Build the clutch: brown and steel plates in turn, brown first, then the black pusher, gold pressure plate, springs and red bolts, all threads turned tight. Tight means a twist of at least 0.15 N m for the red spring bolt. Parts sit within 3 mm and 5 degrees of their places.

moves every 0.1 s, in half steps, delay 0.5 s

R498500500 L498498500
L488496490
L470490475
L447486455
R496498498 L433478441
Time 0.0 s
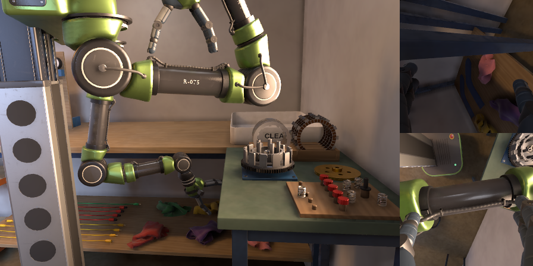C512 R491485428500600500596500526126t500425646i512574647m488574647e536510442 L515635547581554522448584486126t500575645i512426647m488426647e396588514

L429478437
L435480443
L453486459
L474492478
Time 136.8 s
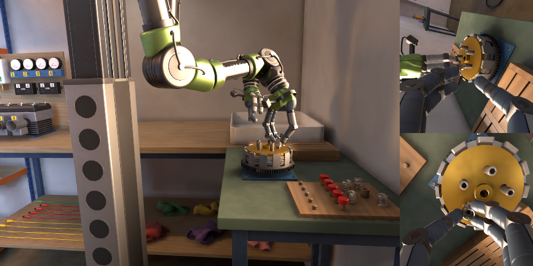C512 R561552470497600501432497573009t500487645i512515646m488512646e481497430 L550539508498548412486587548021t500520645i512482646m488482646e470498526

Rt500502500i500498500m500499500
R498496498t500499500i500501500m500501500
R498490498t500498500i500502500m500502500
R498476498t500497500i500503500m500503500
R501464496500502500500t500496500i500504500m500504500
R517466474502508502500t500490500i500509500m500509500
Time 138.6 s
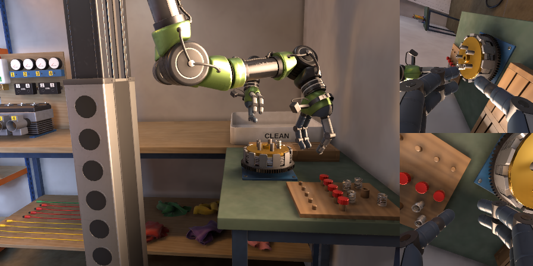C512 R579554444497600505456495589031t500475646i512524647m488524647e490495428 L550539508498548412486587548021t500520645i512482646m488482646e470498526

R513510476
hold
hold
hold
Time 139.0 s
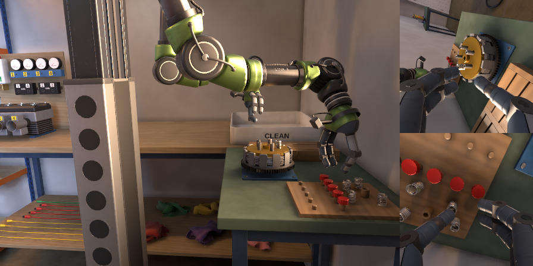C512 R589562429499600502470498595031t500475646i512524647m488524647e500492427 L550539508498548412486587548021t500520645i512482646m488482646e470498526

R500512500t500505500i500495500m500496500
R500526500m500495500
R500532500t500505500i500495500m500495500
R498528500t500505500i500495500m500495500
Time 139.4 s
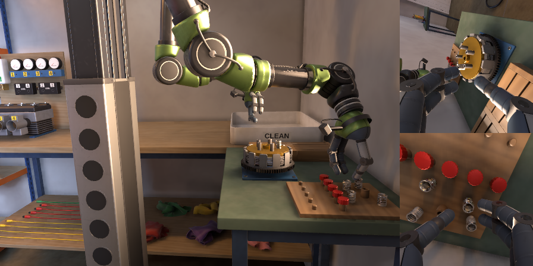C512 R592565424500600500473500596031t500475646i512524647m488524647e504491426 L550539508498548412486587548021t500520645i512482646m488482646e470498526

R498516500t500505500i500495500m500495500
Rt500505500i500495500m500495500
R498500500t500505500i500494500m500495500
Rt500505500i500494500m500495500
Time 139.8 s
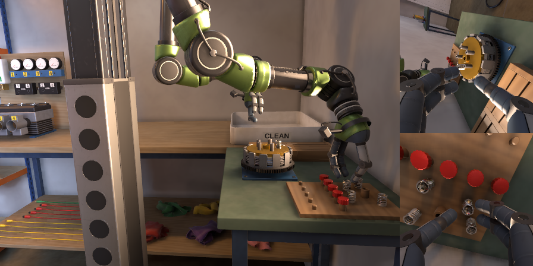C512 R592567425500600500473500596024t500479646i512520647m488520647e505490426 L550539508498548412486587548021t500520645i512482646m488482646e470498526

Rt500501500i500499500m500499500
R498496500t500505498i500497498m500497498
R498482500t500508496i500494497m500494497
R496466502t500511495i500492497m500492497
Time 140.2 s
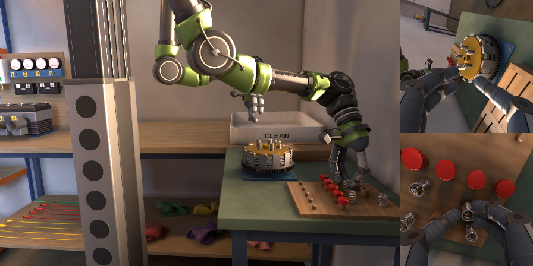C512 R592570425500600500473500596013t500485646i512514647m488515647e506490427 L550539508498548412486587548021t500520645i512482646m488482646e470498526

R478452517500494500500i500492497
R456448536500486500500
R435446555500480500500t500508497i500491497m500492497
R426442564500476500500
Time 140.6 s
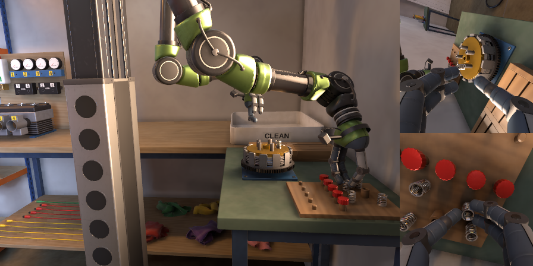C512 R592570425500600500473500596011t500485646i512513647m488514647e506490427 L550539508498548412486587548021t500520645i512482646m488482646e470498526

R422440569502476502500
R422440571502474502500
R421446575502474502500
R419454577502472502500
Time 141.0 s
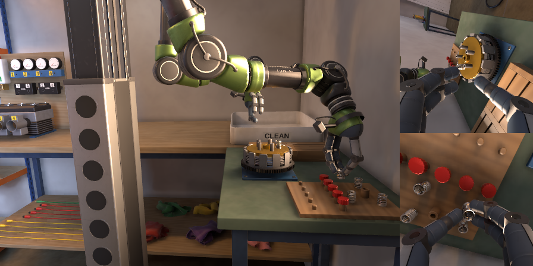C512 R588562429500600500469500595008t500487645i512513647m488513647e501492426 L550539508498548412486587548021t500520645i512482646m488482646e470498526

R418464579502472504500
R420474581504472503500
R426488580504472503500
R435498571504476501500
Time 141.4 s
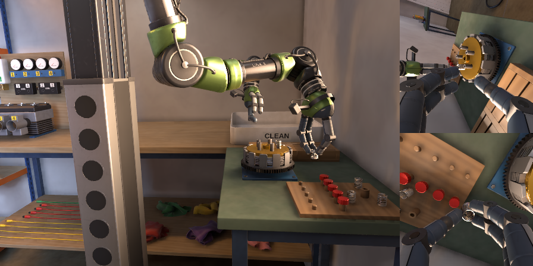C512 R575552441500600500455500589008t500487645i512513647m488513646e487496426 L550539508498548412486587548021t500520645i512482646m488482646e470498526

R456502548502484502500
hold
hold
hold
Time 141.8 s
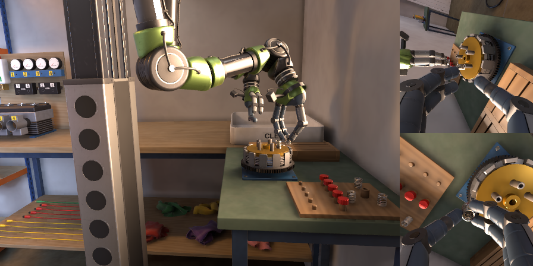C512 R561546455499600501440498580008t500487645i512513647m488513646e478498425 L550539508498548412486587548021t500520645i512482646m488482646e470498526

hold
R498504498
R498510498502500502500
R498520498
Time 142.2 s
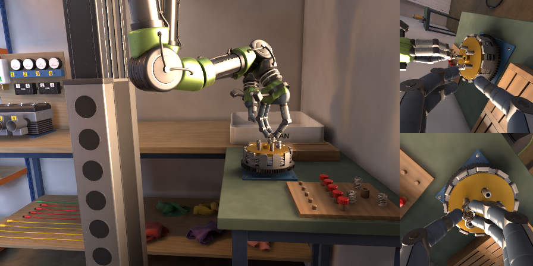C512 R554546463498600502433497574008t500487645i512513647m488513646e474498424 L550539508498548412486587548021t500520645i512482646m488482646e470498526

R500524498
R498528500
R498528500
R498520500
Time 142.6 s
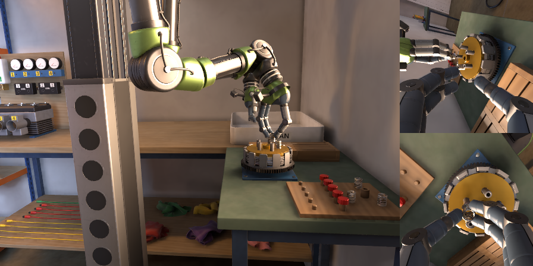C512 R554546463497600502433496574008t500487645i512513647m488513646e474498424 L550539508498548412486587548021t500520645i512482646m488482646e470498526

R498510498
hold
hold
hold
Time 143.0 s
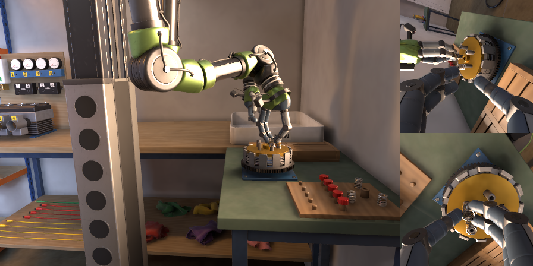C512 R554551463496600503433495574008t500487645i512513647m488513646e474498424 L550539508498548412486587548021t500520645i512482646m488482646e470498526

R498500500t500506498i500493497m500494498
Rt500502499i500498499m500498499
R498496500t500499500i500501500m500501500
R498488498t500498500i500502500m500502500
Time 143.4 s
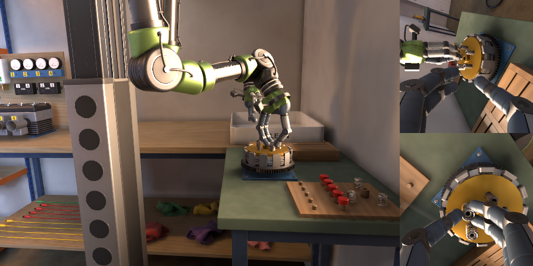C512 R554553463496600503433495574008t500487645i512513647m488513646e474498424 L550539508498548412486587548021t500520645i512482646m488482646e470498526

R498474498t500497500i500503500m500503500
R503464496t500496500i500504500m500504500
R525466479t500491500i500510500m500510500
R553478459498500500500i500508500m500508500
R579496439498502500500m500505500
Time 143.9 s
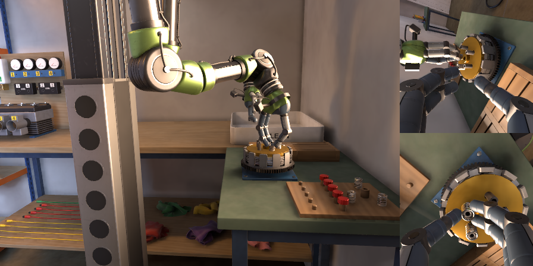C512 R554553463497600503433495574011t500486645i512514647m488514647e474498424 L550539508498548412486587548021t500520645i512482646m488482646e470498526

R592512432
R595526427498502498500t500499500
R593536427498502496500
R592544430
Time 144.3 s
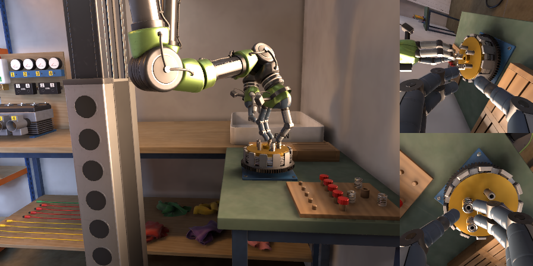C512 R555548462497600503433495574020t500481645i512518647m488519647e474498424 L550539508498548412486587548021t500520645i512482646m488482646e470498526

R590548430498504496500
R590548432498504496500
R590548432497504494500
R586542434
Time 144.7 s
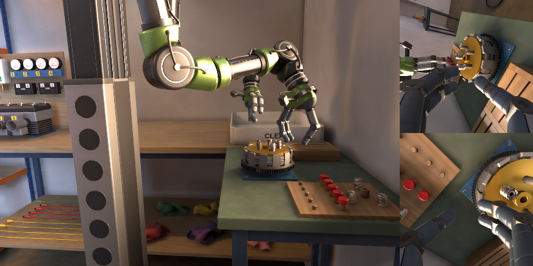C512 R570549451496600503434495575031t500475645i512524647m488524647e483497426 L550539508498548412486587548021t500520645i512482646m488482646e470498526

R575536442497502494500
R549522461499502496500
R522510481
hold
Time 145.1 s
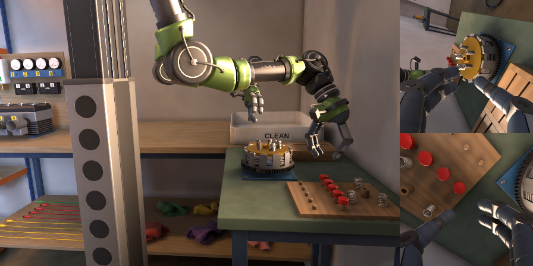C512 R587558439497600501435497576031t500475645i512524647m488524647e494494427 L550539508498548412486587548021t500520645i512482646m488482646e470498526

hold
hold
R498512500498500500500t500504500i500495500m500496500
R498526500t500505500i500494500m500495500
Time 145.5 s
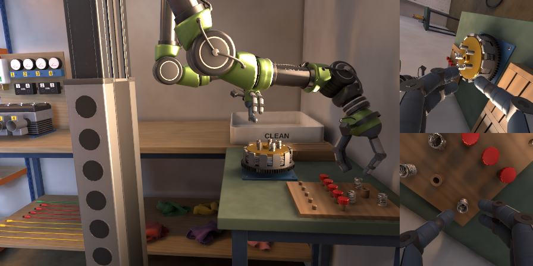C512 R601565428499600500436499577031t500475645i512524647m488524647e507489427 L550539508498548412486587548021t500520645i512482646m488482646e470498526

R498532500t500505500i500494500m500495500
R498528500t500505500i500494500m500495500
R498516500500500498500t500505500i500494500m500495500
Rt500505500i500494500m500495500
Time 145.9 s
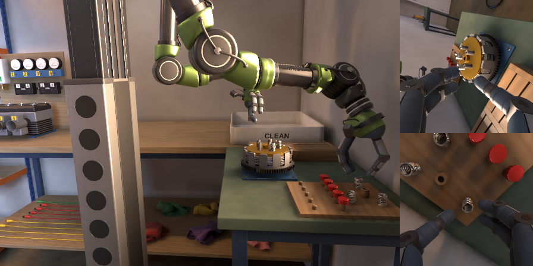C512 R601565428500600501437499577031t500475645i512524647m488524647e507489426 L550539508498548412486587548021t500520645i512482646m488482646e470498526

Rt500505500i500494500m500495500
Rt500505500i500494500m500495500
Rt500501500i500498499m500499500
R498496498t500504498i500496498m500497499
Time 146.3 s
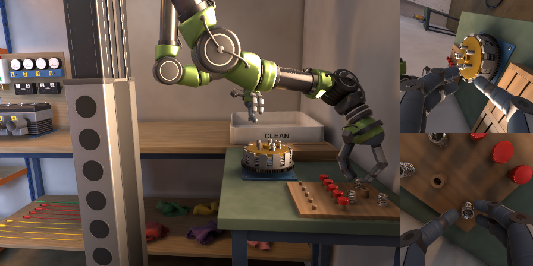C512 R601570428499600500437500577020t500481645i512518647m488518647e509488427 L550539508498548412486587548021t500520645i512482646m488482646e470498526

R498482498t500508496i500493496m500495497
R494464503t500510495i500492496m500493496
R474452517i500492497m500493497
R446448535500500502500
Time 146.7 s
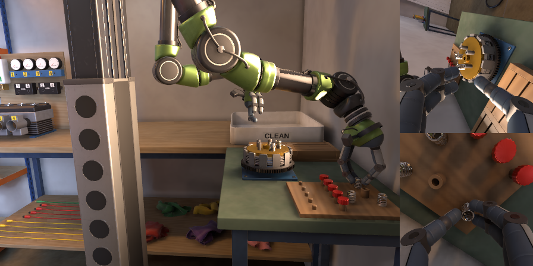C512 R601571428500600500437500577011t500485646i512512648m488514647e509488427 L550539508498548412486587548021t500520645i512482646m488482646e470498526

R422446551t500508497
R409442558502500502500
R403440561
R403440563
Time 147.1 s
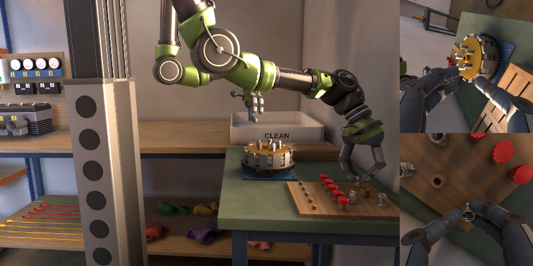C512 R601569428500600500437500577009t500486645i512512647m488513646e508489427 L550539508498548412486587548021t500520645i512482646m488482646e470498526

R403442563502498504500
R401446563
R397454564
R396460566
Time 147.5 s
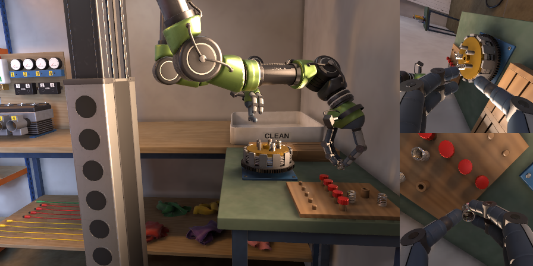C512 R590559436500600500437500577009t500487644i512512647m488513646e496494427 L550539508498548412486587548021t500520645i512482646m488482646e470498526

R396472570502500502500
R398486572
R406508569502500504500
R419524561
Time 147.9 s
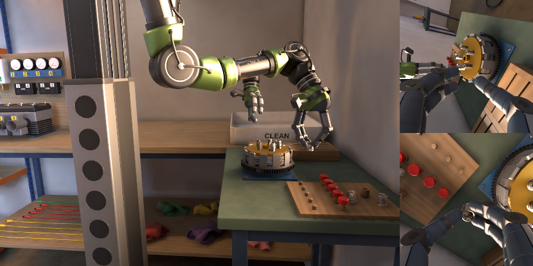C512 R573548447499600501436499577009t500487644i512512647m488513646e483497426 L550539508498548412486587548021t500520645i512482646m488482646e470498526

R449524541
R474514519
hold
hold
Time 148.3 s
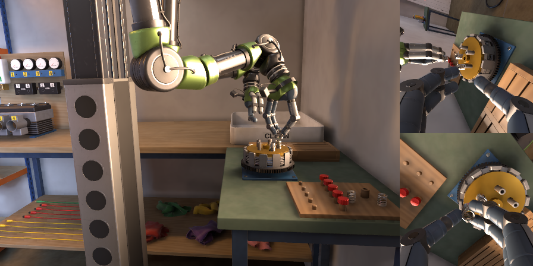C512 R555543459499600502436498577009t500487644i512512647m488513646e474498424 L550539508498548412486587548021t500520645i512482646m488482646e470498526

hold
R498502498502500500500
R498508498
R498516498
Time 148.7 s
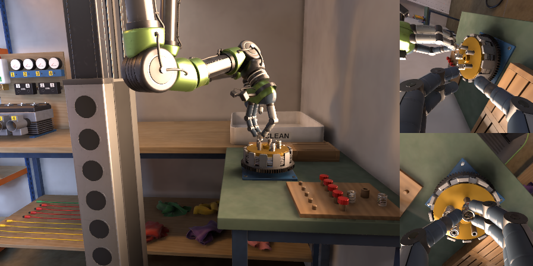C512 R545546467498600502436497577009t500487644i512512647m488513646e471498422 L550539508498548412486587548021t500520645i512482646m488482646e470498526

R498524498
R498528500
R496530499t500507498i500491497
R496520501
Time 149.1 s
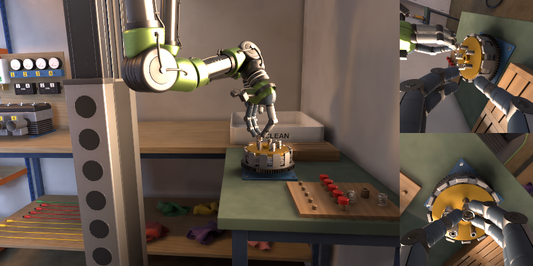C512 R545547467497600503436496577009t500487644i512512647m488513646e471498422 L550539508498548412486587548021t500520645i512482646m488482646e470498526

hold
hold
hold
R498500498t500506498i500494498m500495499
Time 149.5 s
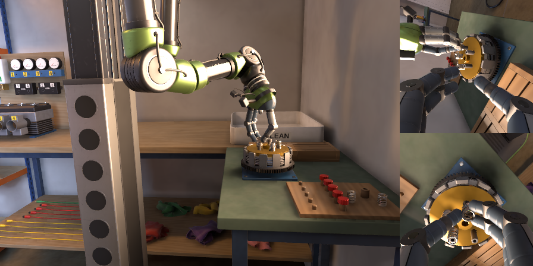C512 R545551467497600503436496577009t500487644i512512647m488513646e470498422 L550539508498548412486587548021t500520645i512482646m488482646e470498526

Rt500502499i500498499m500498499
R498496498t500499500i500501500m500501500
R498490498t500498500i500502500m500502500
R498474498t500497500i500503500m500503500
R499464496500502500500t500496500i500504500m500504500
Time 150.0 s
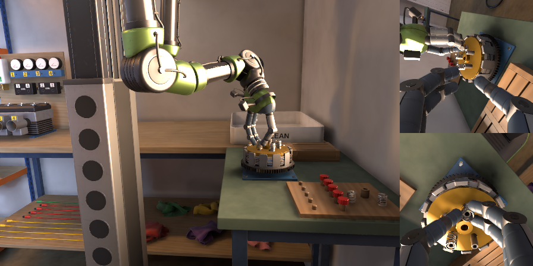C512 R545553467497600503436496577009t500486645i512511647m488513646e470498422 L550539508498548412486587548021t500520645i512482646m488482646e470498526

R511466478500512500500t500491500i500511500m500509500
R527478456500524500500t500493500
R542492434498534500500
R550500421498540500500
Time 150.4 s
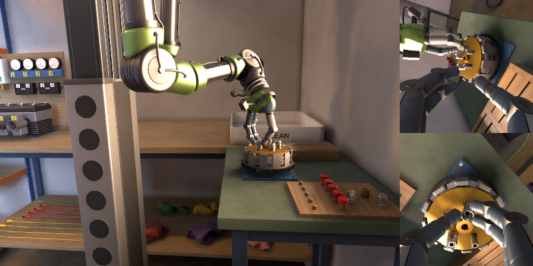C512 R545552467497600503436496577013t500484645i512513647m488514646e470498422 L550539508498548412486587548021t500520645i512482646m488482646e470498526

R555508414498542500500
R557514412498544500500
R559520410498544498500
R561524409496544499500
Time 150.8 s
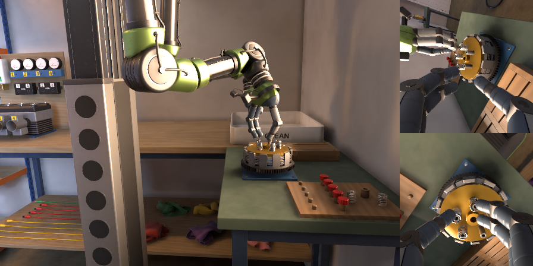C512 R548547463497600504443496582029t500476645i512523647m488522646e471498422 L550539508498548412486587548021t500520645i512482646m488482646e470498526

R563530407496544499500
R565532407496544499500
R565536407498544498500
R565536407498544498500
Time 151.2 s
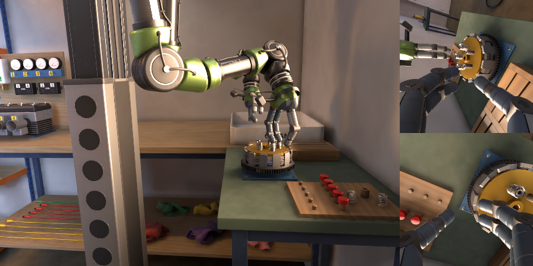C512 R556549450497600504462496593032t500475645i512524647m488524647e475498424 L550539508498548412486587548021t500520645i512482646m488482646e470498526

R563538409498544498500
R561536411496544499500
R556534418496540499500
R547528427496536499500
